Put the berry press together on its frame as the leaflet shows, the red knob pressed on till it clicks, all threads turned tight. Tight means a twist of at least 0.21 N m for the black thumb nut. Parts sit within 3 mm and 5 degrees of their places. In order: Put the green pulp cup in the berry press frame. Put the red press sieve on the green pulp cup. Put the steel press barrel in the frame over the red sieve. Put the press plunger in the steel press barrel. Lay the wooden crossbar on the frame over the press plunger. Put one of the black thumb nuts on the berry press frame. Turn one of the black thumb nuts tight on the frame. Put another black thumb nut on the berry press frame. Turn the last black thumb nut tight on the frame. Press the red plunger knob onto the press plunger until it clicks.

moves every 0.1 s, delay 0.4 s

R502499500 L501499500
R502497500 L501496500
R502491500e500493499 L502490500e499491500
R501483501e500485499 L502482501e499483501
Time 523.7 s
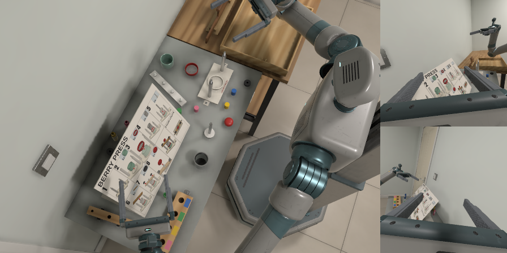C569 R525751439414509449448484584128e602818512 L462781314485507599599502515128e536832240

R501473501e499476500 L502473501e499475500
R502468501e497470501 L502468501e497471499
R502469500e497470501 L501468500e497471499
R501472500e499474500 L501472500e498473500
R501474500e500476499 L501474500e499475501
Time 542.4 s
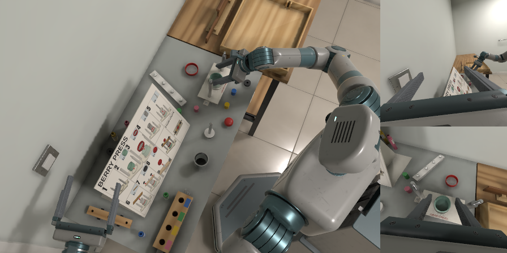C569 R525836438442579518529500596073e643814441 L430756307515507599599501485128e479807215

R459508522498502495500
R459523526499502495500
R464534525499502496500
R471540523500502498500
R478541518500502499500
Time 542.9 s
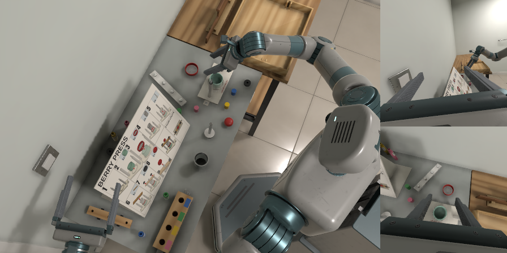C569 R516823442447583517532501595073e626807448 L430756307515507599599501485128e479807215

R484538514
R488532509
R492526506
R495517503
hold
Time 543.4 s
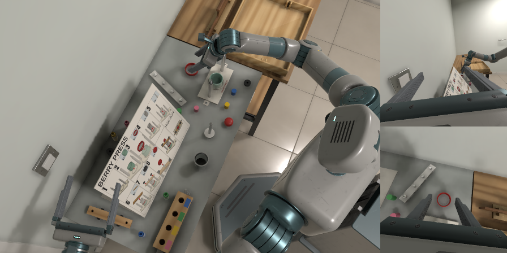C569 R501838452453586517535501594073e614809445 L430756307515507599599501485128e479807214

hold
hold
hold
hold
R502504500500500500506
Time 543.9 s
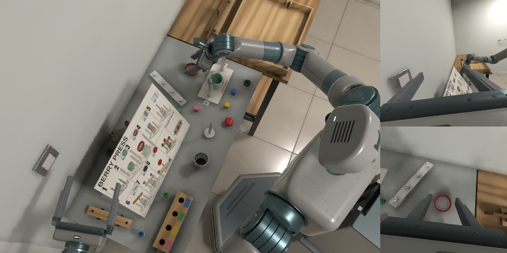C569 R498847454452586518535500594073e612813442 L430756307515507599599501485128e479807214

R502509500
R502513500
R501514500
R501512500
R501509500
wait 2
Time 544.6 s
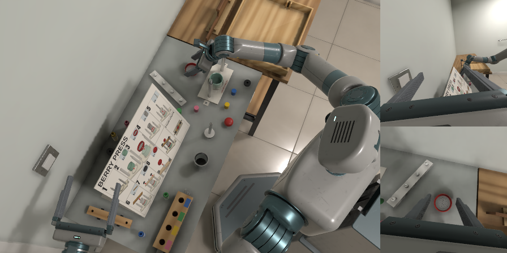C569 R498850454452586518535500594079e613814441 L430756307515507599599501485128e479807214

R501500500
hold
hold
hold
R502499500500500500460
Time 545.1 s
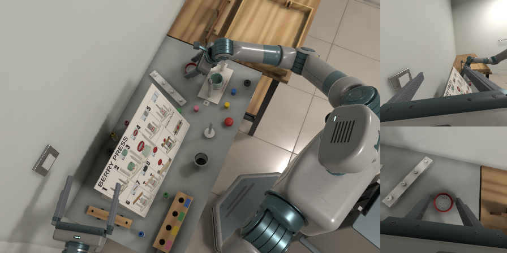C569 R498854454452586518535500594079e613815440 L430756307515507599599501485128e479807214

R502499500500500500460
R502499500500500500460
R501499500500500500490
R501498500500500500490
R501490500500500500490
R501481500
R503469499
R507461496500501500500
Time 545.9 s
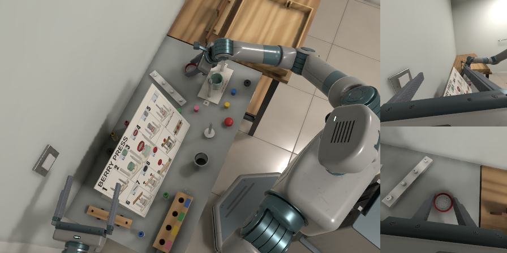C569 R498854454453586518535500594058e613815440 L430756307515507599599501485128e479807214

R518457488500502500500
R529458480
R540465474500503500500
R547473472499503500500
R548486472499503500500
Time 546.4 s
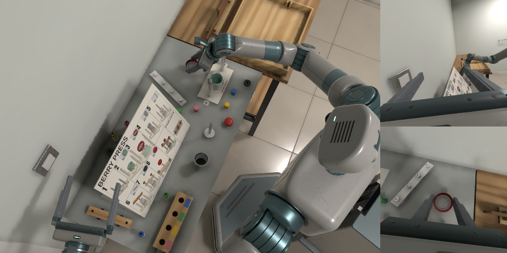C569 R499843453453586518536500593058e612812443 L430756307515507599599501485128e479807214

R546497476e531507497
R536511483500502499500
R525520489
R514523495
R506520498
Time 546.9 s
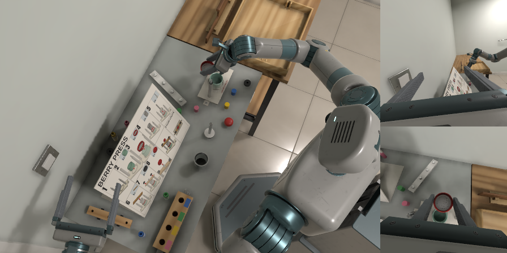C569 R516831442453586520540500592058e622810446 L430756307515507599599501485128e479807214

R503513499
hold
hold
hold
R501500500
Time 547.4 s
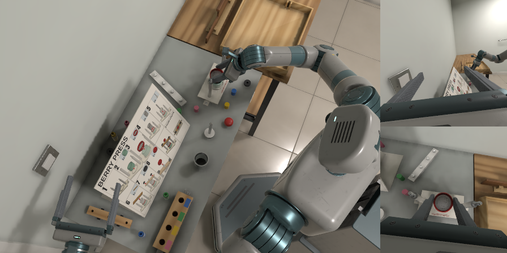C569 R524839438454586521541500591058e631814443 L430756307515507599599501485128e479807215

R501501500
R501503500
R501505500
R501506500
R501506500
R501506500
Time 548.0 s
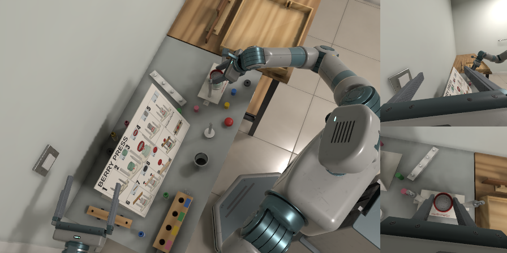C569 R525840438454586521541500591058e632815442 L430756307515507599599501485128e479807215

hold
R502502500
hold
hold
R501500501
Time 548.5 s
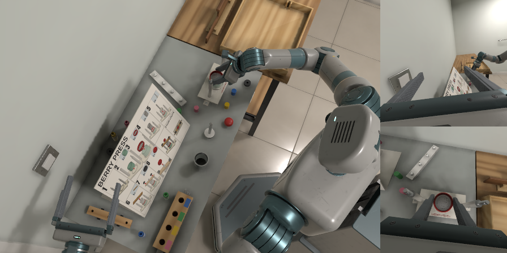C569 R524843438454586521541500591058e633816441 L430756307515507599599501485128e479807214

hold
R501500501500500500516
hold
R501500500
hold
R502497499
R505490498
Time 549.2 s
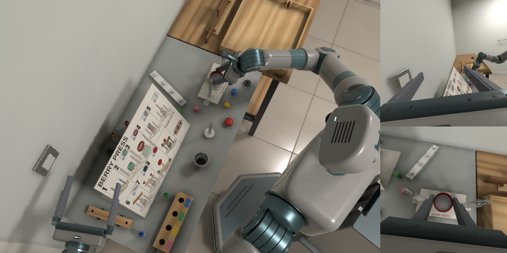C569 R525843438454586521541500591067e633816441 L430756307515507599599501485128e479807215

R508480497
R512468495500498501500
R514459493500496501500
R515455490500492501500
R511455485500488501500
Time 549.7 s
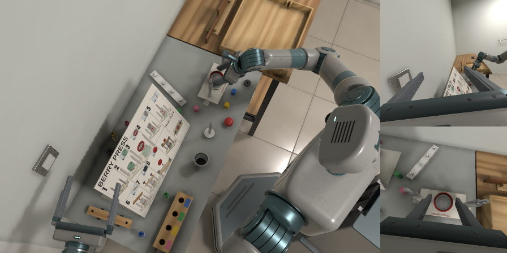C569 R525842438454586521541500591074e633816441 L430756307515507599599501485128e479807215

R503459473500483501500
R494464460500480502500
R486473447500479502500
R482481439500478503500
R481488435500477502500
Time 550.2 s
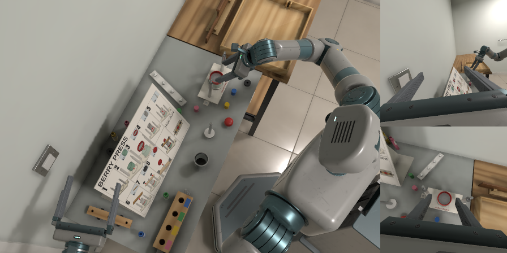C569 R530824434450585516531500595074e634809447 L430756307515507599599502485128e479807215

R483493433500477503500
R486498433499477503500
R489503432499477503500
R492508432498477503500
R494512432498478502500
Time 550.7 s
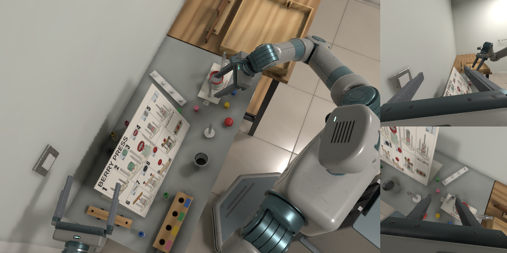C569 R523814409445584500499500600074e620807448 L430756307515507599599501485128e479807215

R498516434498479502500
R501520436499480502500
R505524441499485502500
R506527447499491501500
R507529458
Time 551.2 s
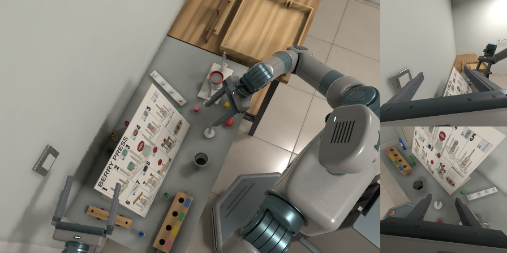C569 R518817380445581480466500594074e606813441 L430756307515507599599501485128e479807214

R507528468
R506525480
R505520489
R503512496
hold
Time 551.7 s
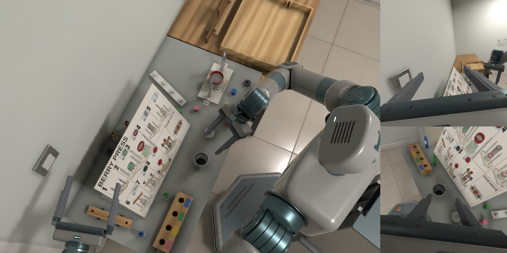C569 R519829356448580470450500587074e600823429 L430756307515507599599501485128e479807214

R501501500
hold
hold
R498504498500500501503
R495509497
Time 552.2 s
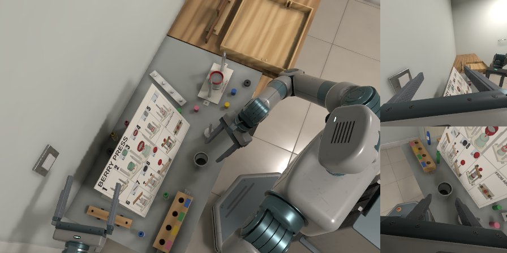C569 R520836352448580470450500587074e603828424 L430756307515507599599502485128e479807215

R491517494
R488521492
R485524491500500500500
R485524491
R487522492
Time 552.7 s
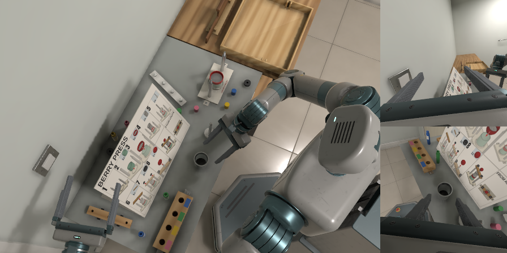C569 R518838352448580470450500587077e604829423 L430756307515507599599501485128e479807215

R489518493
R492513495
R494510496
hold
hold
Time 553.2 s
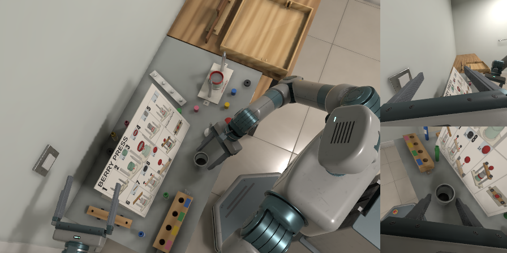C569 R512848348448580470450500587077e604833418 L430756307515507599599501485128e479807215

R501500500
hold
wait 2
R501499500500500500460
R501499500500500500460
R501499500500500500460
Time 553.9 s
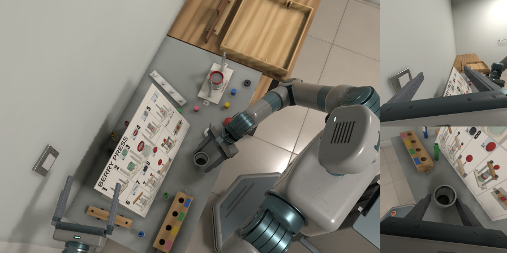C569 R510852347448580470450500587077e604834416 L430756307515507599599501485128e479807215

R501499500500500500490
R501497500500500501490
R501489500500500501490
R502479501
R501467504
R500458509
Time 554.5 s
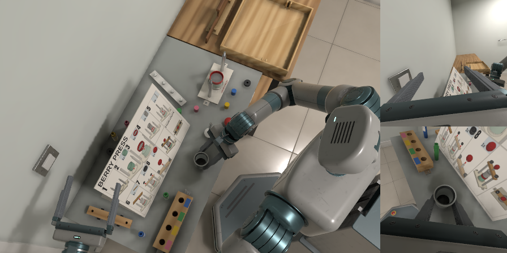C569 R509852347448580470450500587050e604834416 L430756307515507599599501485128e479807215

R497453521500499500500
R496453534500498500500
R496457545500497500500
R497461551500496500500
R499465555500495500500
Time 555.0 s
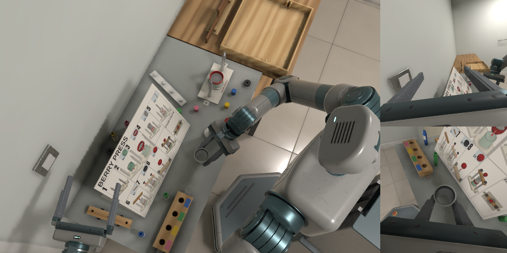C569 R509840349448580470450500587050e599831418 L430756307515507599599501485128e479807215

R501468557500495500500
R503471558500495500500
R505473559500496500500
R507476560500496500500
R510478561500496501500
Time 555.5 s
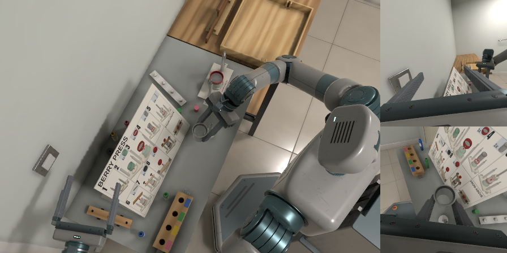C569 R508823369450580467445500584050e597817433 L430756307515507599599501485128e479807215

R513480561500496501500
R515482561500496501500
R517485561500496500500
R520489561500496500500
R523494560500496500500e531487510
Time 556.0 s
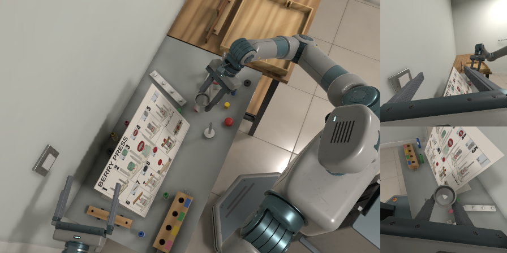C569 R510813395452580464439500580050e608804447 L430756307515507599599501485128e479807214

R525501559500496500500
R526513553500496500500
R525525545501497500500
R519538530501498500500
R512546517
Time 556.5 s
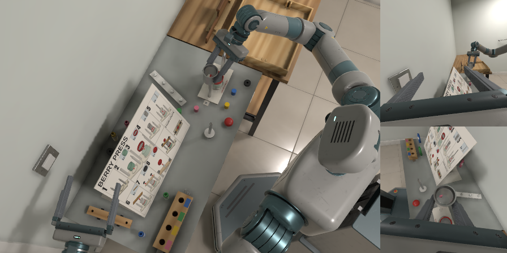C569 R518808422455580460434500576050e622795455 L430756307515507599599501485128e479807214

R506546506
R503541501
R501532500500500500500
R501524500
R501513500
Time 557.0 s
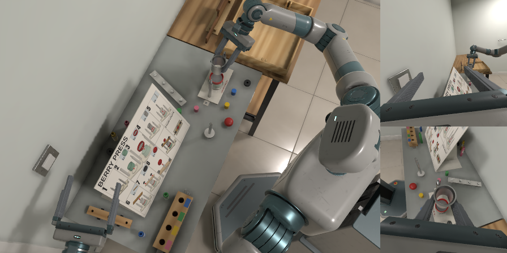C569 R527822437456580459432500573050e635796454 L430756307515507599599502485128e479807214

hold
hold
hold
hold
R502501500
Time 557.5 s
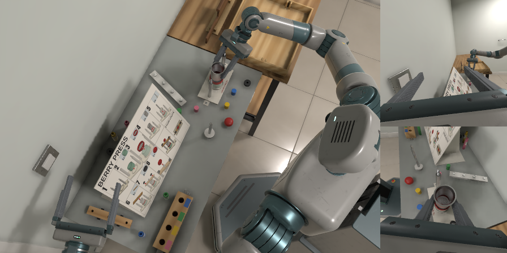C569 R527834437456580459431500573050e637802451 L430756307515507599599501485128e479807214

R502502500
R502504500
R502506500
R502509500
R502511500
R503512501
R504512501
R504512502
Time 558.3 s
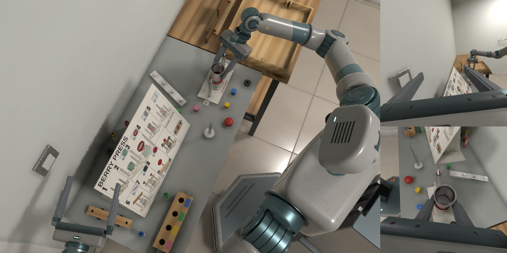C569 R526834437457581460431499572050e637802451 L430756307515507599599501485128e479807214

R505513502
hold
hold
hold
R505506503
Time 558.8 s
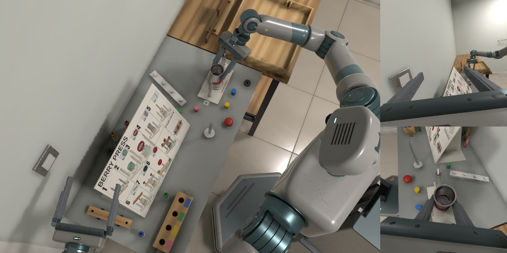C569 R526836437457581460430498572050e637802451 L430756307515507599599502485128e479807214

R505500503
R505495503498500500500
R505491503498498500500
R504489503498492501500
R503491501498486501500
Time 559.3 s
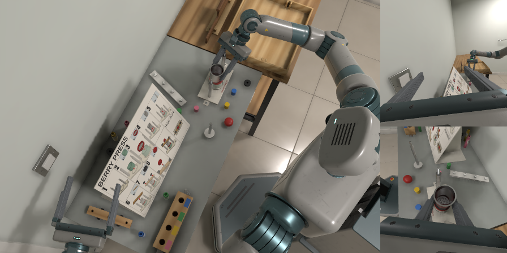C569 R526836436457581460430498572050e637802451 L430756307515507599599501485128e479807215

R502495500499481501500
R500499499500480500500
R500500500500486500500
R501500499
hold
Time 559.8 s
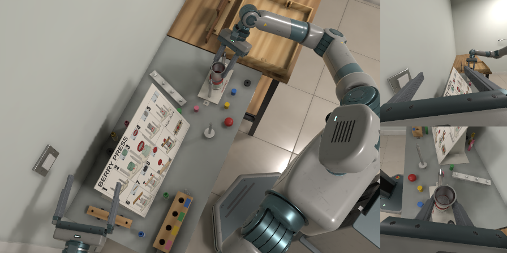C569 R527833437461580454423500564050e635801452 L431756308515507599599502485128e479807215

hold
hold
hold
hold
R500500500
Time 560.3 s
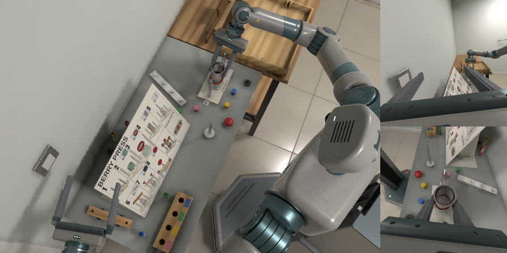C569 R527834437469580448414500551050e628800453 L430756307515507599599501485128e479807214

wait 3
R501501500
R501502500
R501504500
R501505500
R501506500
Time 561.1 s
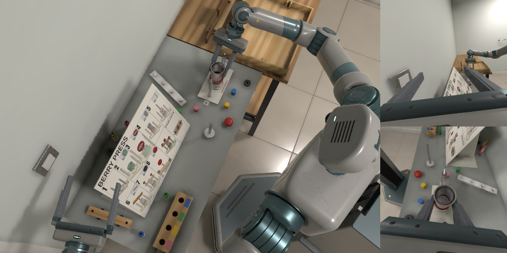C569 R527834437469580448414500551050e628800453 L430756307515507599599501485128e479807214

R501507500
R502507500
R502507499
R502506499
R501504500
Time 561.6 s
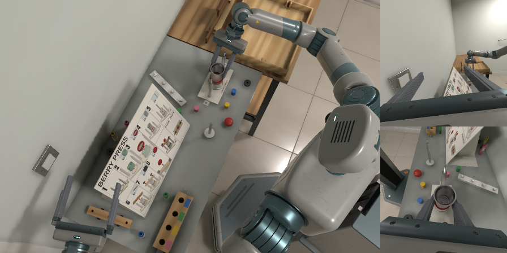C569 R526836437469580448414500551050e628800452 L430756307515507599599501485128e479807214

R501502500
hold
hold
R501501500500500500520
hold
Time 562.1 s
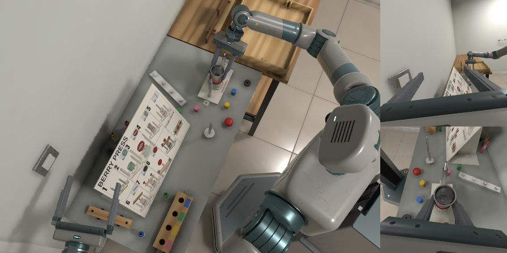C569 R527839437469580448414500551050e629802451 L430756307515507599599501485128e479807214

hold
hold
R503494501
R505486505
R507475510
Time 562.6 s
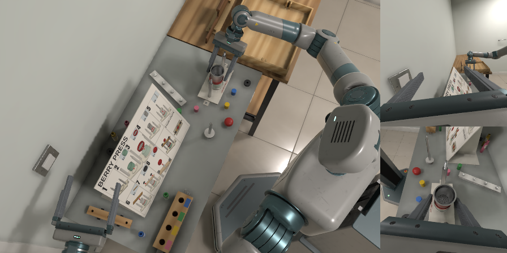C569 R526839437469580448414500551070e628802451 L430756307515507599599501485128e479807214

R510466514500501500500
R511460507500502500500
R511459492500504500500e508489506
R509463472500505500500
R507468456500506500500
R505475444500506500500
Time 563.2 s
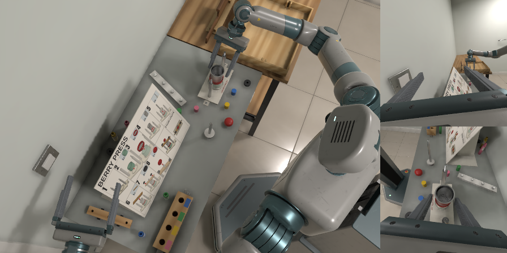C569 R528833440469580448414500551070e630798453 L430756307515507599599501485128e479807214

R502482437500507500500
R500488435499507500500
R498493434499507500500
R496497435499506500500
R494502437499506500500
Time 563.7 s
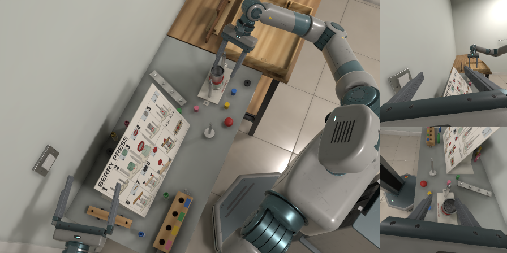C569 R532817428465580452419500558070e634795455 L430756307515507599599502485128e479807214

R492507444499505501500
R491512454499504501500
R492514466
R493515477500501500500
R495511486
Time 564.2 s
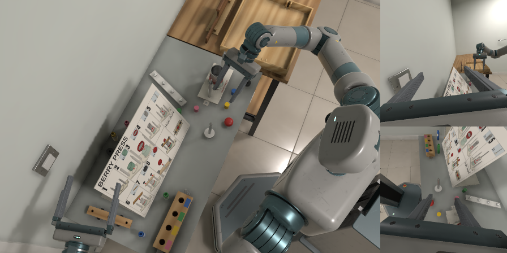C569 R530815400461581456425500566070e628800452 L430756307515507599599501485128e479807214

R498507493
R500502498
hold
hold
hold
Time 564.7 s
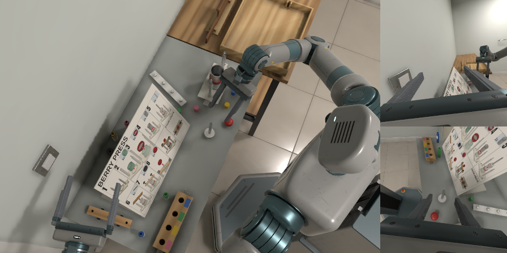C569 R526821385459580457428500569070e620807447 L430756307515507599599501485128e479807214

hold
hold
R502498501
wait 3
R499505497500500500471
R496510494
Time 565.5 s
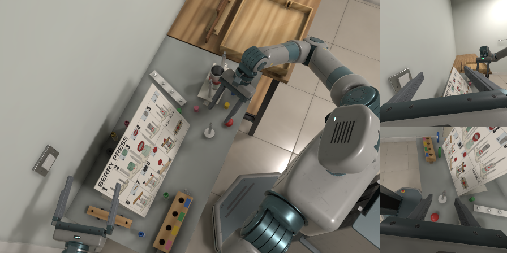C569 R525821385459580457428500569070e620808447 L430756307515507599599501485128e479807214

R493517491
R491520489
R489523488
R489523487
R490521489
R492518490
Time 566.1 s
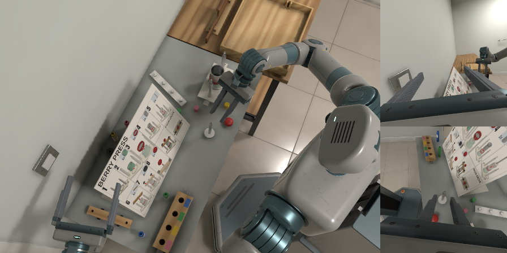C569 R524824383459580457428500569041e619810446 L430756307515507599599501485128e479807214

R494514492
R496510494
R498505497
hold
hold
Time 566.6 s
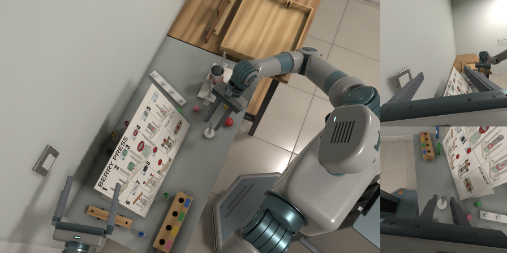C569 R519834378459580457428500569041e616816440 L430756307515507599599501485128e479807214

hold
R502499500500501500460
hold
hold
hold
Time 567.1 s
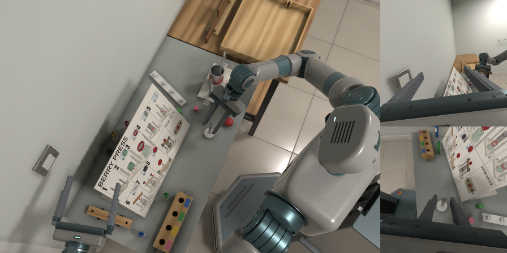C569 R517837377459580457428500569041e615818439 L430756307515507599599501485128e479807214

R501498500
R501490500
R501479500
R501466502
R501455506500502500500e483483511
R502448516500507500500
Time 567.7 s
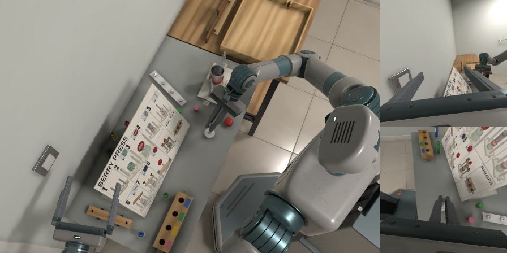C569 R517837377459580458428500570010e615818439 L430756307515507599599501485128e479807214

R503445527500513500500
R504446538500518500500
R505450546500521500500
R506455551499522500500
R507459555500522501500
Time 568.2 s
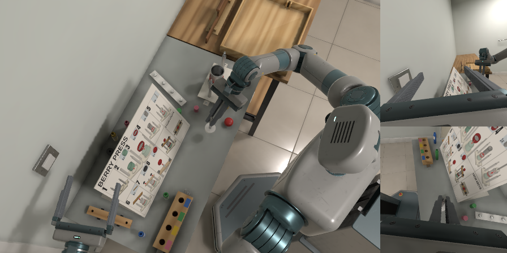C569 R517822379457580459431500572010e610812443 L430756307515507599599501485128e479807214

R508464558500522501500
R508469562500522500500
R509477565500522500500
R510485566500522500500
R510499563501522500500
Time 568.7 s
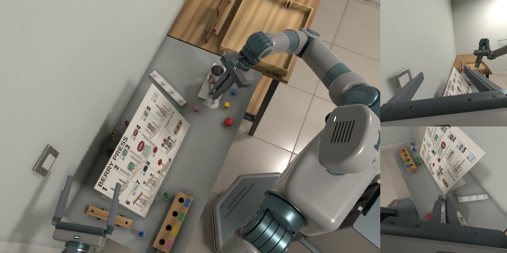C569 R519801399447580473455501589010e613798452 L430756307515507599599501485128e479807215

R510512556501520500500
R508524539501516500500
R505530523500511500500
R503529510500506500500
R502524503
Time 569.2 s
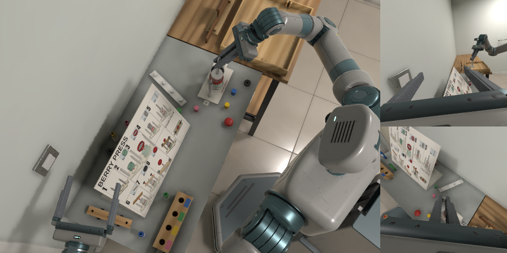C569 R523792426441580492487501599010e625790457 L430756307515507599599501485128e479807215

R501514500
R501506500
hold
hold
hold
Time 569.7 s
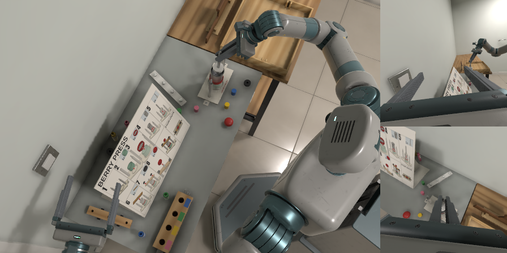C569 R525804437441581501503501600010e634795455 L430756307515507599599501485128e479807214

R502500500
R501501500
R501504500
R501506500
R501509500
R502512500
R502516500
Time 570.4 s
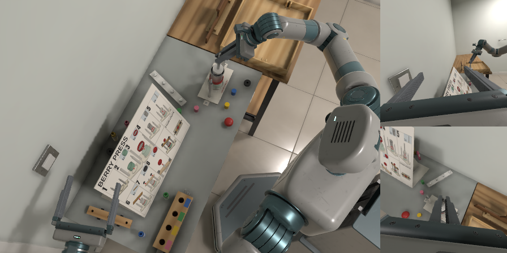C569 R525806437441581501503501600010e635796454 L430756307515507599599501485128e479807215

R502519500
R501521500
R501521500
R502519499
R502517499
